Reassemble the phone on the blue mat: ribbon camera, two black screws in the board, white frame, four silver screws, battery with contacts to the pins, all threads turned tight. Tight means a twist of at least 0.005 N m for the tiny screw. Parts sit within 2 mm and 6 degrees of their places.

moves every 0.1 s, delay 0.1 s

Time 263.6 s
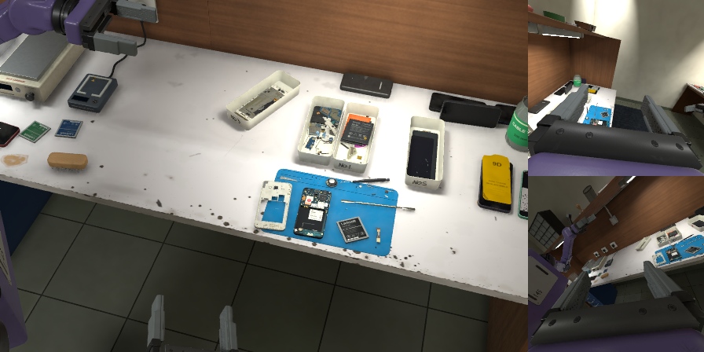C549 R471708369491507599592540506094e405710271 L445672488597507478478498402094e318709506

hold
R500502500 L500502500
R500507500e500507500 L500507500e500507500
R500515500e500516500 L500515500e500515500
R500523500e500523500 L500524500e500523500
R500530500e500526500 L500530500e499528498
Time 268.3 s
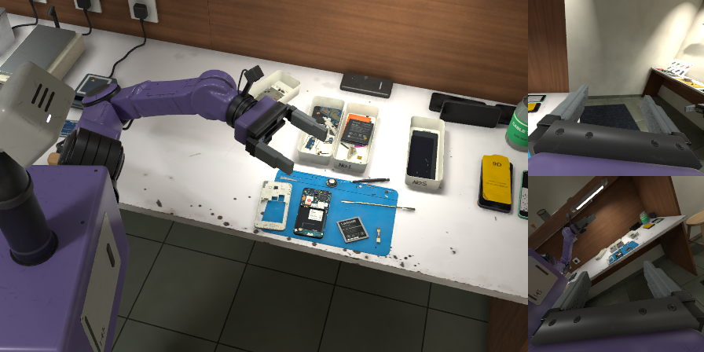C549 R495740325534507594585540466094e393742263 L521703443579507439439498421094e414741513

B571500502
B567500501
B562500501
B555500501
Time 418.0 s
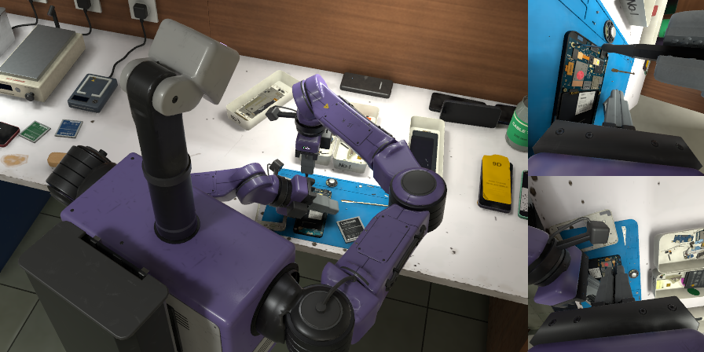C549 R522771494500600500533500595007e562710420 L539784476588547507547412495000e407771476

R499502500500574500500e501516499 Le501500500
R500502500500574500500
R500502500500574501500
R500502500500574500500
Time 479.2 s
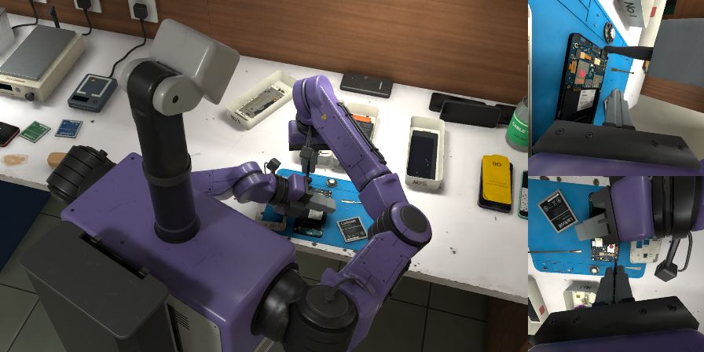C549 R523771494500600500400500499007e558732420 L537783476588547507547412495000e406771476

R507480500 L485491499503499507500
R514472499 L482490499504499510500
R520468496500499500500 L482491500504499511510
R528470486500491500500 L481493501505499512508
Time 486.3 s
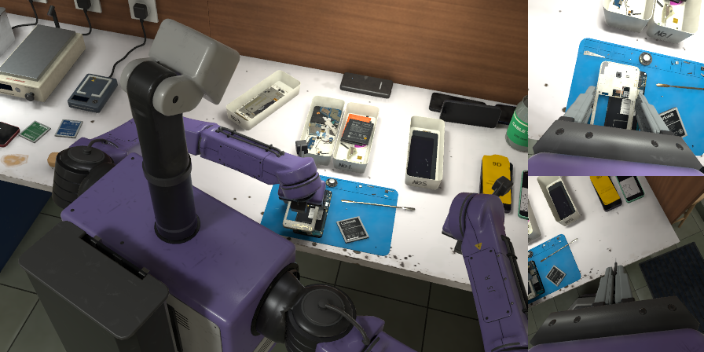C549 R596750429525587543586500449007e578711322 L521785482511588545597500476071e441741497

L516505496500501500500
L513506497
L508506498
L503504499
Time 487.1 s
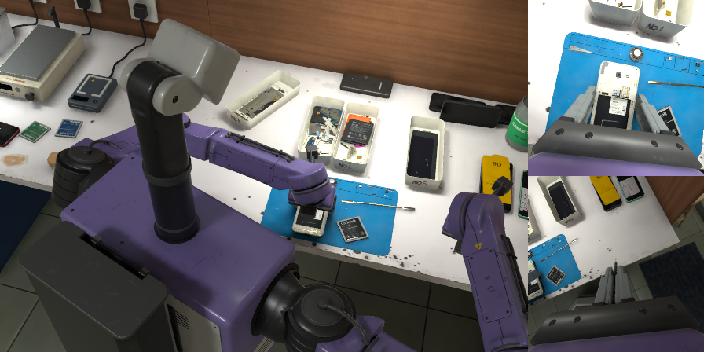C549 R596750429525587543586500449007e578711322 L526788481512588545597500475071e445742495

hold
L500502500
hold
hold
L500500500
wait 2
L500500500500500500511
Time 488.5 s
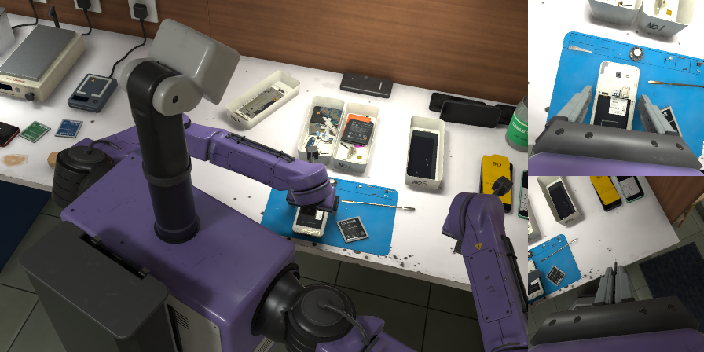C549 R596750429525587543586500449007e578711322 L526788481511588545597500475082e445742494

L500493501
L499493501
L499495500
L499497500
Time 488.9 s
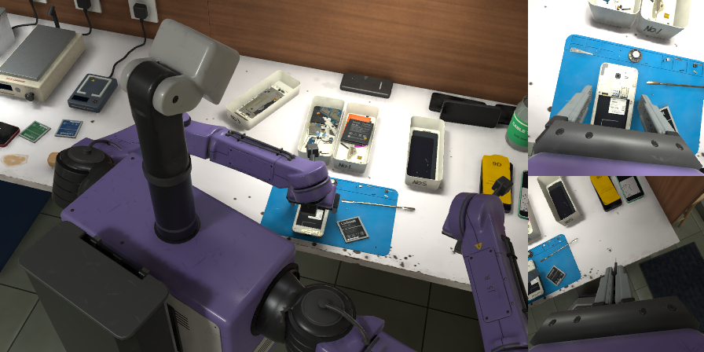C549 R596750429525587543586500449007e578711322 L526786481512588545597500475082e446741495

hold
L500499500
L500499500500500500497
hold
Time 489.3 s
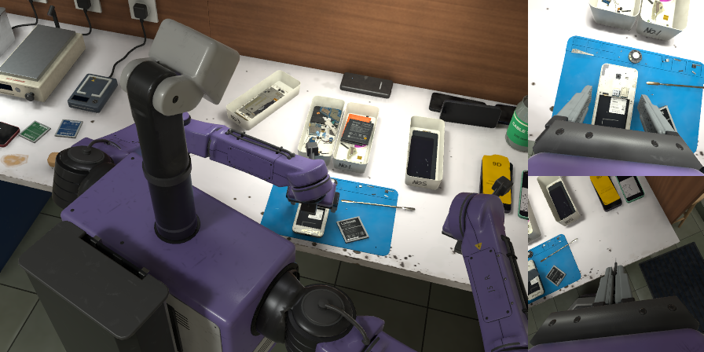C549 R596750429525587543586500449007e578711322 L526786481512588545597500475082e446741495

L500500500500500500497
hold
L500500500500500500497
hold
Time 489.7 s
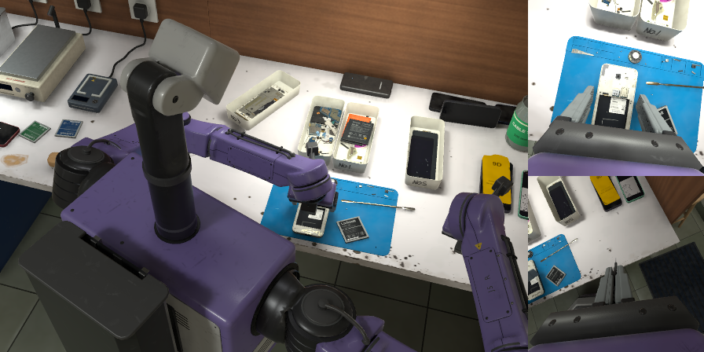C549 R596750429525587543586500449007e578711322 L526785481511588545597500475076e446740495

L500500500500500500497
hold
L500500500500500500497
hold
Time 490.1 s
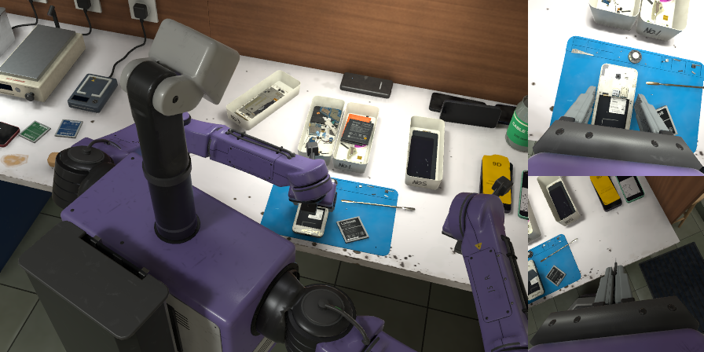C549 R596750429525587543586500449007e578711322 L526785481511588545597500475070e446740495

L500500500500500500497
hold
L500500500500500500497
hold
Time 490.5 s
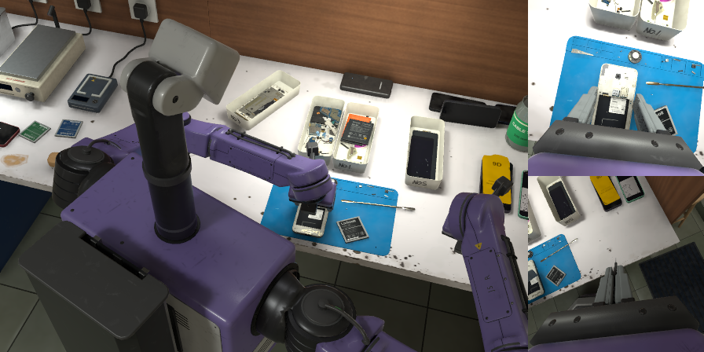C549 R596750429525587543586500449007e578711322 L526785481511588545597500475064e446740495

L500500500500500500497
hold
L500500500500500500497
hold
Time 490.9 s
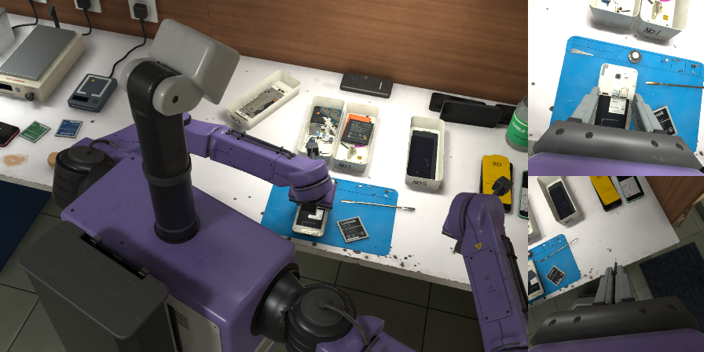C549 R596750429525587543586500449007e578711322 L526785481511588545597500475058e446740495

L499501500
L499503500
L500504500
L500505500
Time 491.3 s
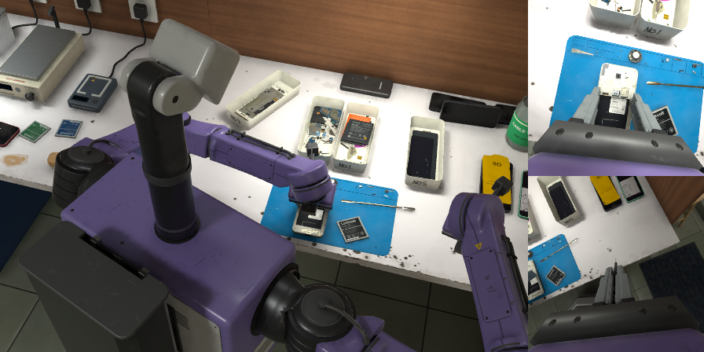C549 R596750429525587543586500449007e578711322 L526786481511588545597500475055e446741495

L500506500
L499506500
L499507500
L499509500
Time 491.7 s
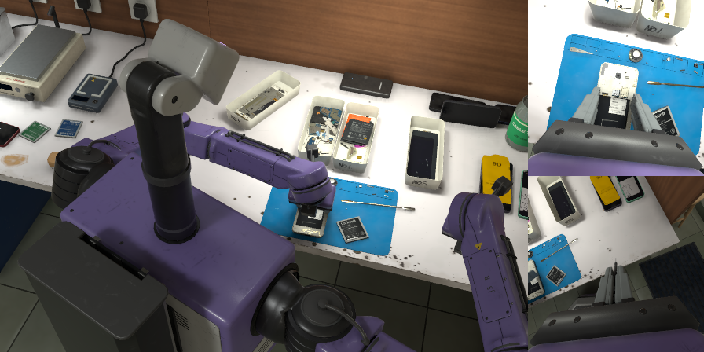C549 R596750429525587543586500449007e578710322 L526787481512588546597500475055e446741495

L500511500
L500512500
L499514500
hold
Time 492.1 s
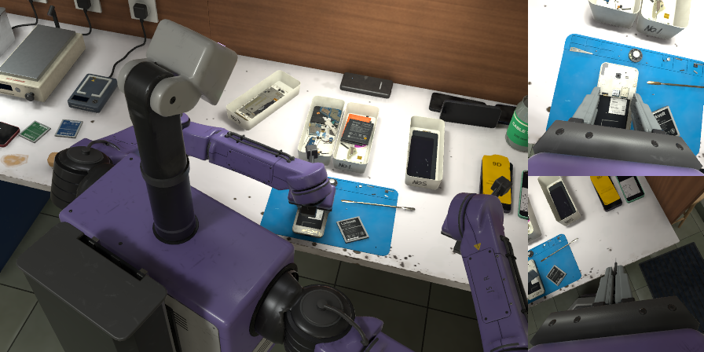C549 R596749429525587543586500449007e578710322 L526787481512588546597499475055e446742495

L499514500499500501500
L500513500
hold
hold
hold
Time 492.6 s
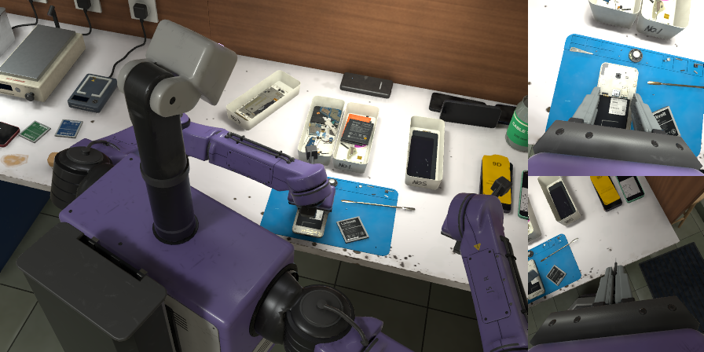C549 R596749428525587543586500449007e578710322 L526787481512588547597500476055e446742495

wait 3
R496503508501495500500 L500510500
R490504516502490501500 L499508500
R482507527502485501500 L499504500
R476507534503482501500 L499500500
R469508542503480501500 L500496500
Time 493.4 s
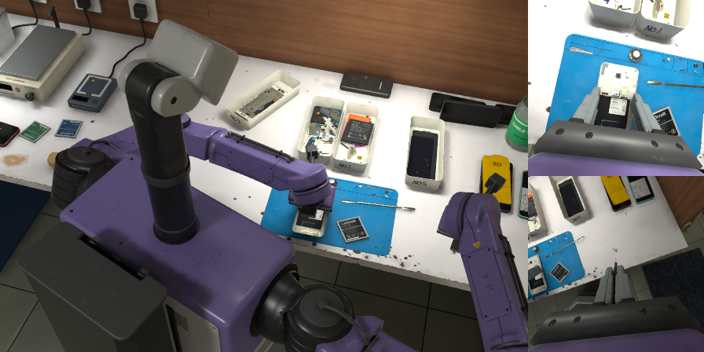C549 R593751433521586547591501458007e579711324 L526787481512588546597500475055e446741495

R464509547504478502500 L500491500
R461509550504476502500 L500487500
R460510551505475502500e515509543 L500486500500500500460
R459510551505474501500e514511545 L500487500500500500460
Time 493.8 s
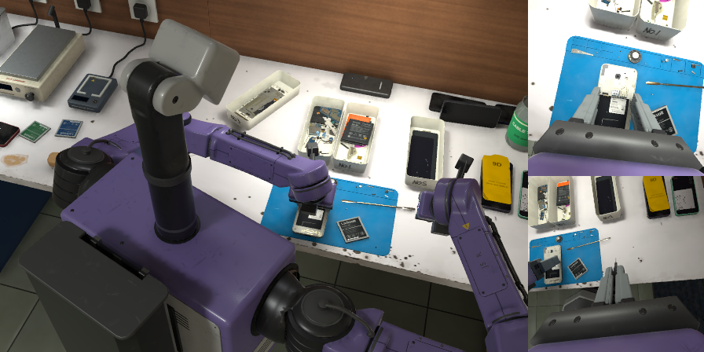C549 R581754448506584553598504482007e585712336 L526785481512588546597500475055e446740495

R459510550505473502500e511513549 L500487500500500499460
R459510550506472502500 L500487503498500496485
R459510550506472502500 L501489506496500491500
R459510550506472502500 L502492508493501486500e472522501
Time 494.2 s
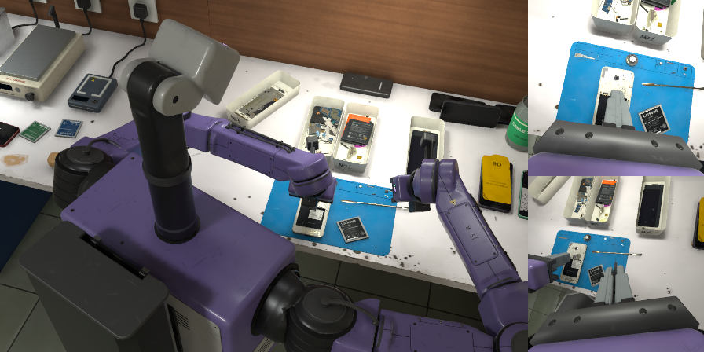C549 R567757466487581556599506515007e589716353 L526780481513588545597499475000e446737496

R459509550505472501500 L503494509491501481500
R460509548505472501500 L504498510489501477500
R461510544505472501500 L506501510488501474500
R465512537505473502500 L508506508487501472500
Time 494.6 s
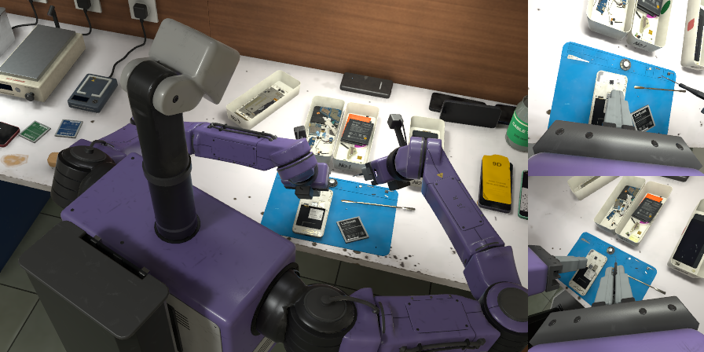C549 R553761484466578553588506548007e589720372 L527778484531588536594476476000e435746496

R470514528505474502500 L510509506486502471500
R474517520505475502500 L511511503486502471500
R477519514505476502500 L512511501487501471500
R478521509504478502500 L511510500488501472500e464522475
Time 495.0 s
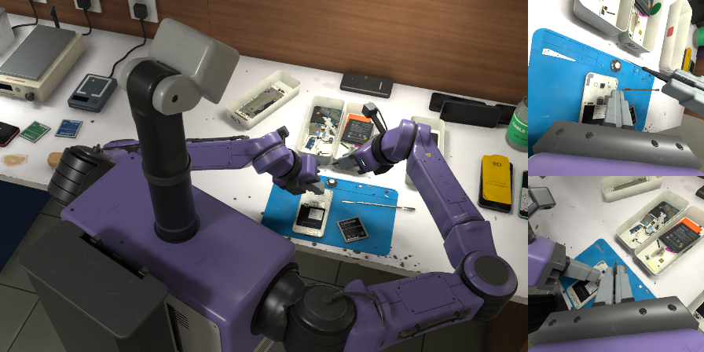C549 R541765495449574543568504573007e585724388 L531780486560577521580443481000e418761488

R480522506504480501500 L511510499488501474500e468511485
R483520504503483501500 L509508499489501476500e474503492
R487517503503486500500 L508506498490501479500e480501494
R492510502502491500500 L505504498494501486500e488501496
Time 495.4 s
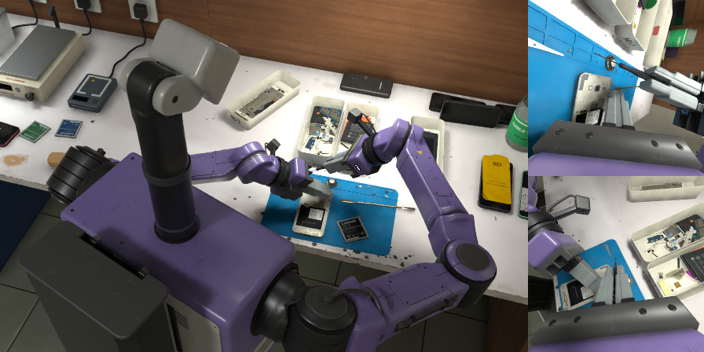C549 R534773497438571532547501588007e580728397 L534784487582557511558419491000e407766481

hold
hold
hold
R501501501
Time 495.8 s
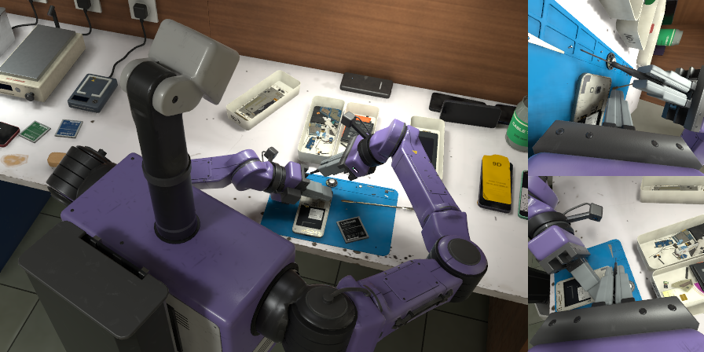C549 R532775498435571528540500592007e578730399 L536784486588547507547412495000e404767480

R501503503
R501504503
R501505502
R501504501
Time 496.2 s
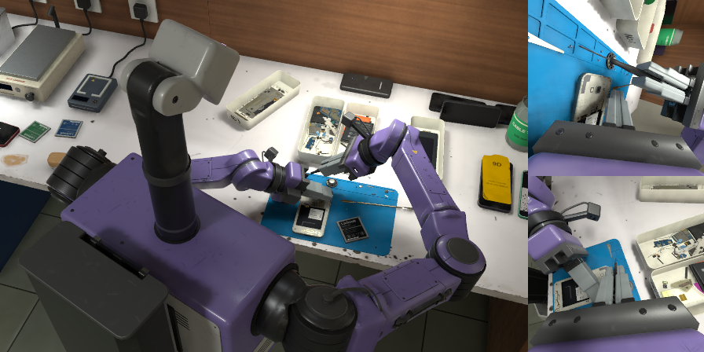C549 R532776499435571528540500592007e577730400 L536785486588547507547412495000e404767480

R501504501
R500502500
R499501499
R498500499
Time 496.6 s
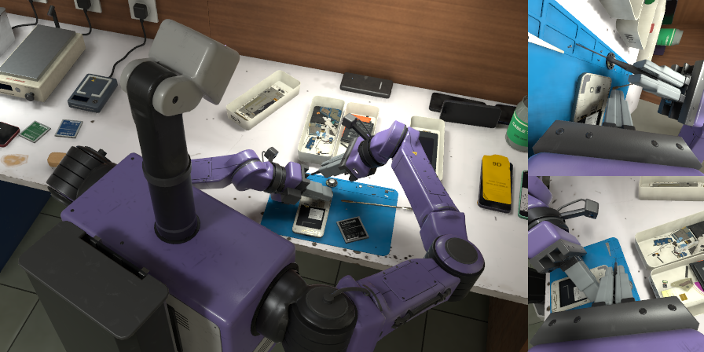C549 R532778499435571528540500592007e577730400 L536785486588547507547412495000e404767480

R498500499
hold
R499500499
hold
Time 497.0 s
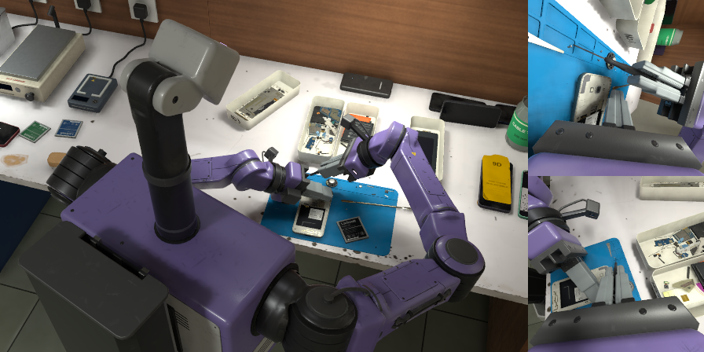C549 R532778499435571528540500592007e577731400 L536785486588547507547412495000e404767480

R500499499
R500497500
R500496500
R500495500
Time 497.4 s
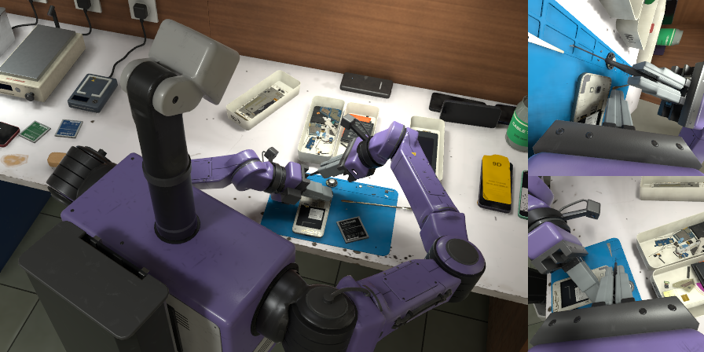C549 R532777499435571528540500592007e577730400 L536785486588547507547412495000e404767480

R500495500
hold
R500498500
hold
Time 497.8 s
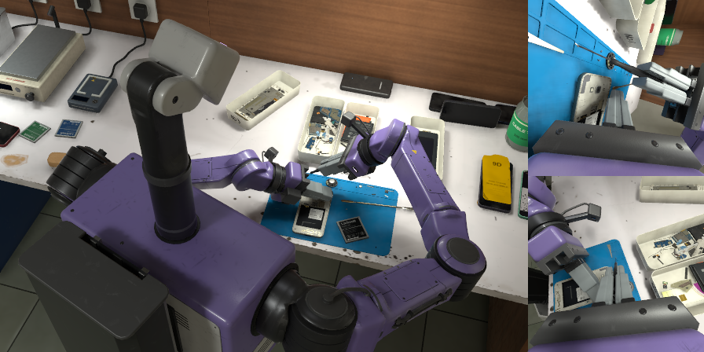C549 R532776499435571528540500592007e577730400 L536785486588547507547412495000e404767481

hold
hold
hold
hold
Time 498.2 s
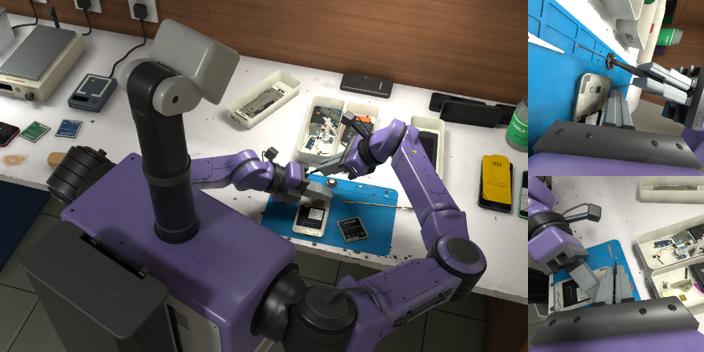C549 R532776499435571528540500592007e577730400 L536785486588547507547412495000e404767481

hold
R500495495 L500500495
R500491488 L500499489
R501491476 L500499477
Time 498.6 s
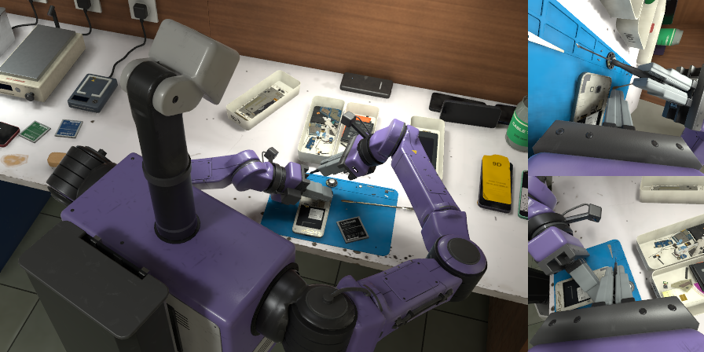C549 R532775498435571528540500592007e578730400 L536785485588547507547412495000e404767480

R501495466 L500499467
R501499460 L500500461
R501500459499499501500 L500500460
R500501466 L500500467
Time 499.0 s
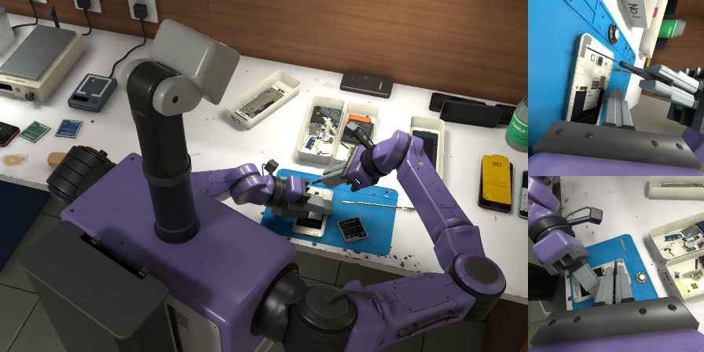C549 R532773486436571529540499592007e583729390 L536784474588547507547412494000e404770476

R500501475 L500500476
R500501486 L500500487
R500501494
hold
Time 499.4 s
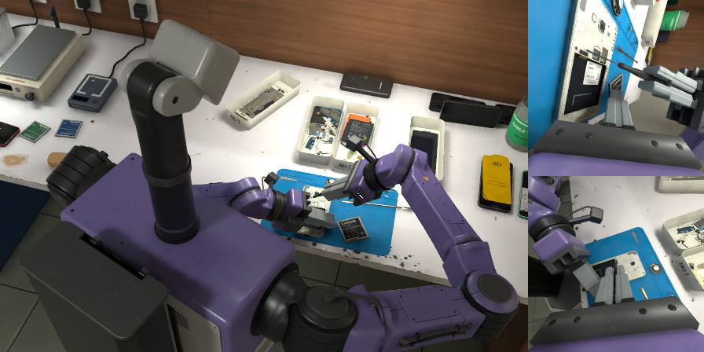C549 R532774478435571528539500592007e586729381 L536784466588547507547412495000e405773472

L500500500
hold
hold
hold
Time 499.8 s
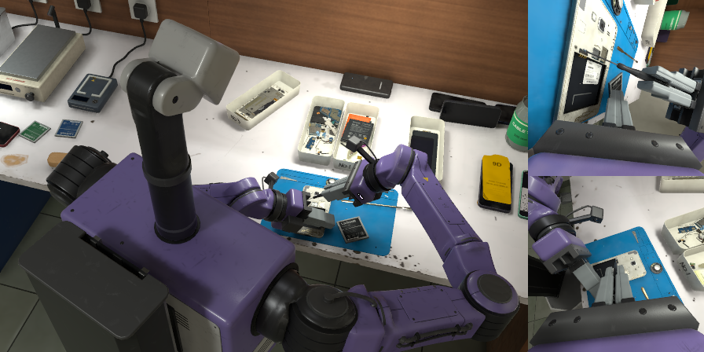C549 R532774478435571528539500592007e586729381 L536784466588547507547412495000e405773472

hold
hold
R500501500
R500502501
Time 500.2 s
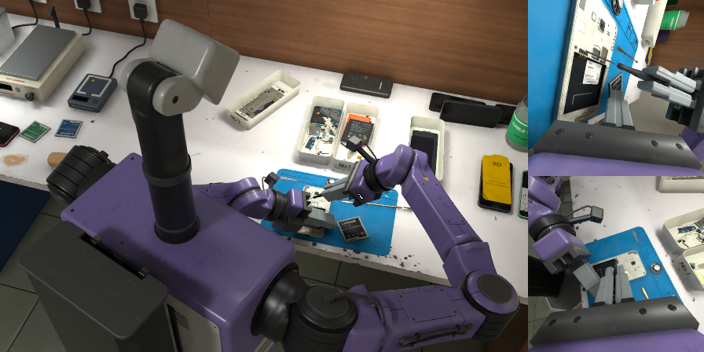C549 R532774478435571528539500592007e586729381 L536784466588547507547412495000e405773472

R500503501
R500503501
R500503500
R499503500
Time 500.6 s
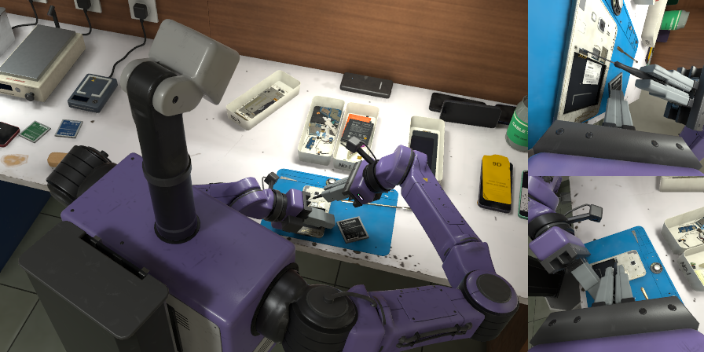C549 R532775478435571528539500592007e586729381 L536784466588547507547412495000e405773472

hold
hold
hold
hold
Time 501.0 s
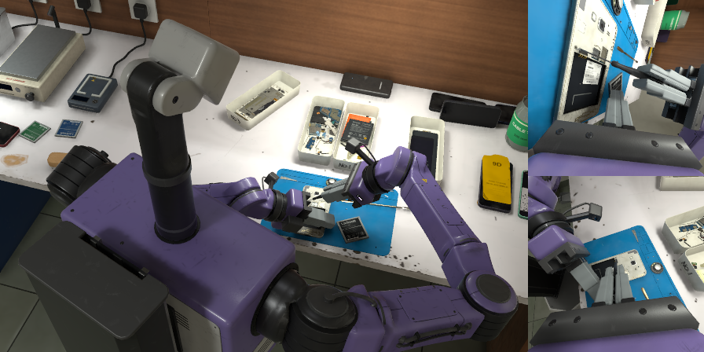C549 R532776478435571528539500592007e586729381 L536784466588547507547412495000e405773472

hold
R499500500
hold
hold
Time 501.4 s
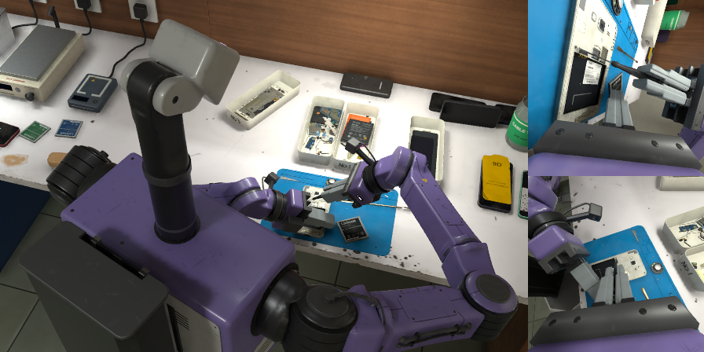C549 R532776478435571528539500592007e586729381 L536784466588547507547412495000e405773472

R499501500
hold
hold
hold
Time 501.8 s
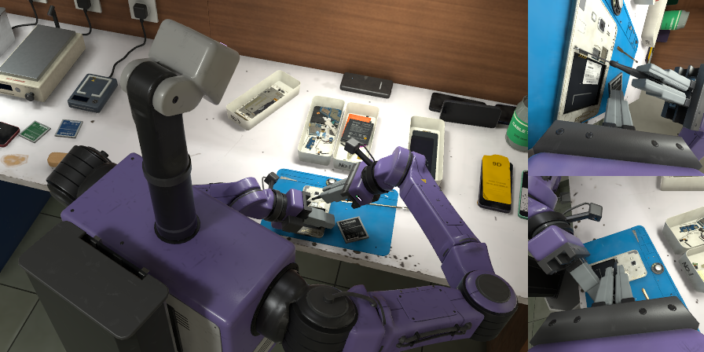C549 R532776478435571528539500592007e586729382 L536784466588547507547412495000e405773472

R500499500
R500498500
R501497500
R501496500
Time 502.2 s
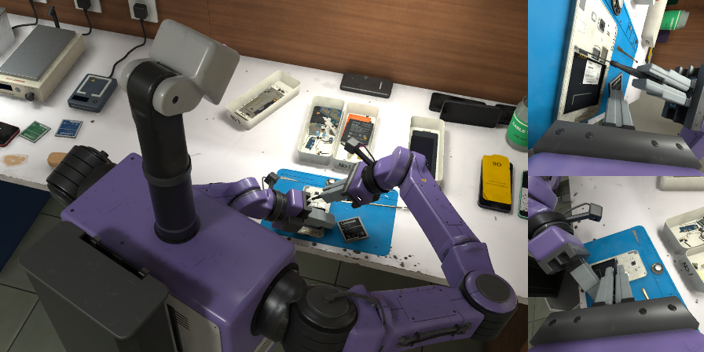C549 R532776478435571528539500592007e586729382 L536784466588547507547412495000e405773472

R501496499
R501497499
hold
hold
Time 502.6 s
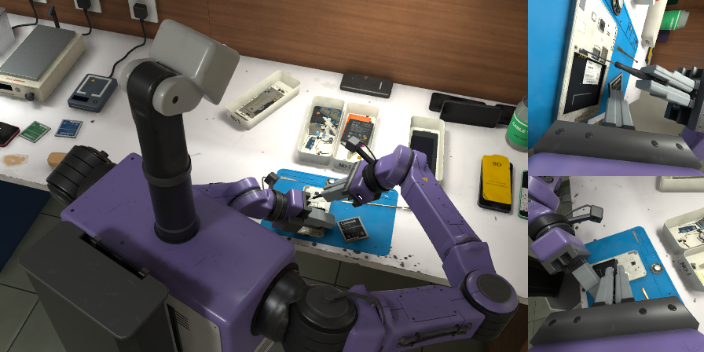C549 R532774478435571528539500592007e586729381 L536784466588547507547412495000e405773472

hold
hold
hold
hold
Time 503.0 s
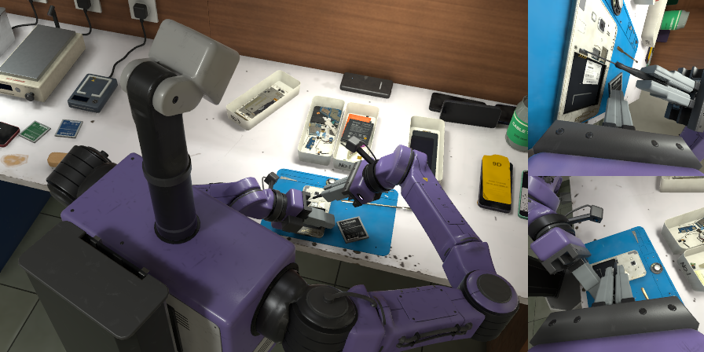C549 R532774478435571528539500592007e586729381 L536784466588547507547412495000e405773472

R500501500
R501502500
R500503500
R500503500
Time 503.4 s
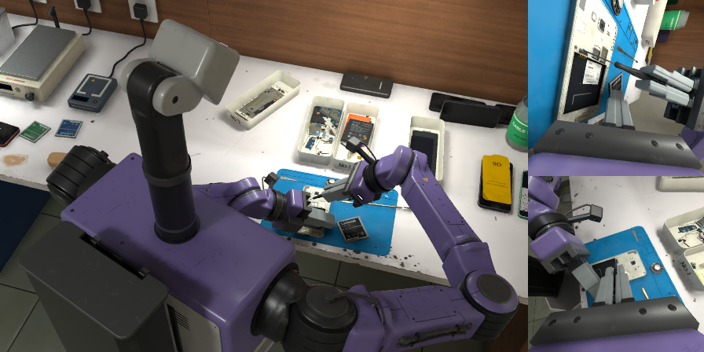C549 R532775478435571528539500592007e586729381 L536784466588547507547412495000e405773472

hold
hold
hold
R499500500
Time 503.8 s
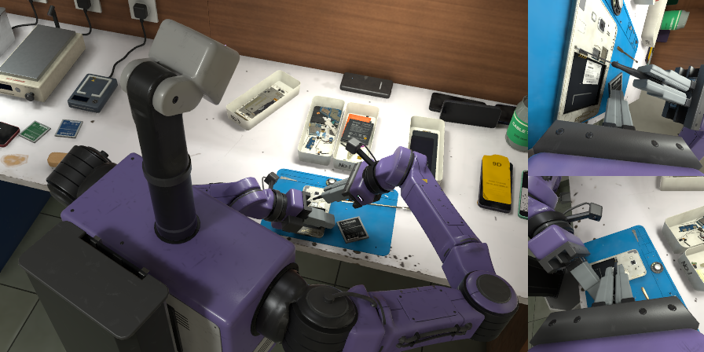C549 R532775478435571528539500592007e586729381 L536784466588547507547412495000e405773472

hold
R499500501
hold
hold
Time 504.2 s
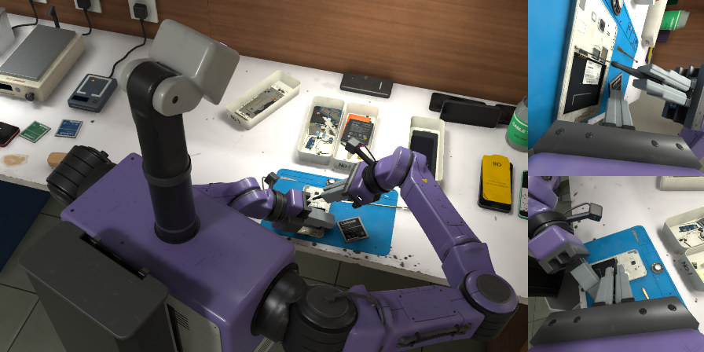C549 R532776478435571528539500592007e586729381 L536784466588547507547412495000e405773472

R499501500
hold
hold
hold
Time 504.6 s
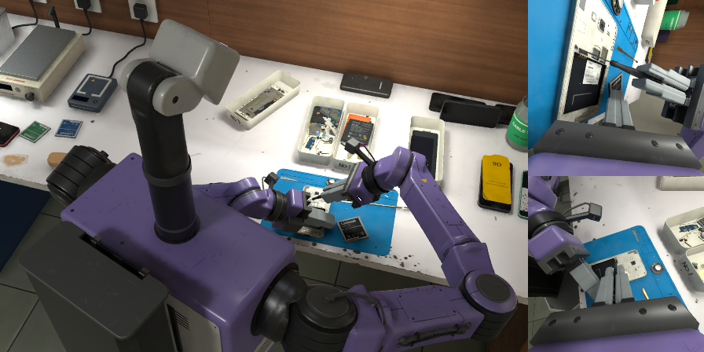C549 R532776478435571528539500592007e586729382 L536784466588547507547412495000e405773472

R500499500
R500498500
R501497500
R501496499
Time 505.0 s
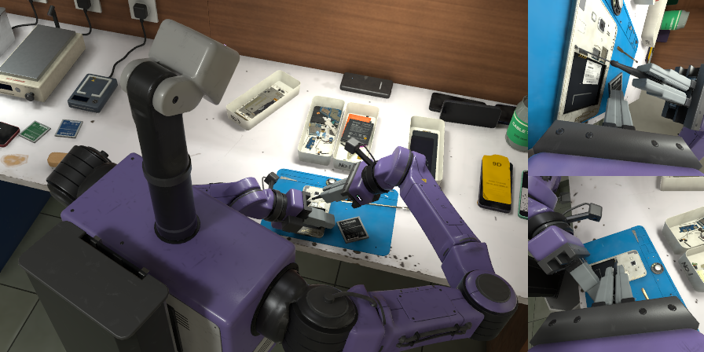C549 R532776478435571528539500592007e586729382 L536784466588547507547412495000e405773472

R502496499
hold
hold
hold
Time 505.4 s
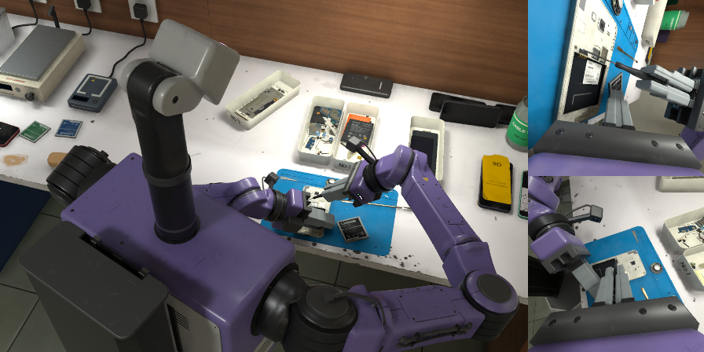C549 R532774478435571528539500592007e586729381 L536784466588547507547412495000e405773472

hold
hold
hold
R500501500
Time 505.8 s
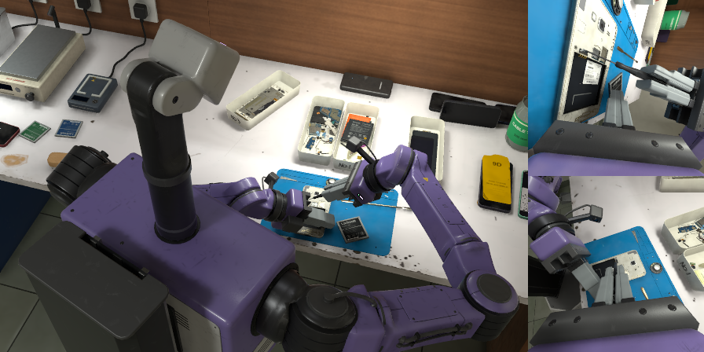C549 R532774478435571528539500592007e586729381 L536784466588547507547412495000e405773472

R499502500e499505499
R499503500
hold
R500502500
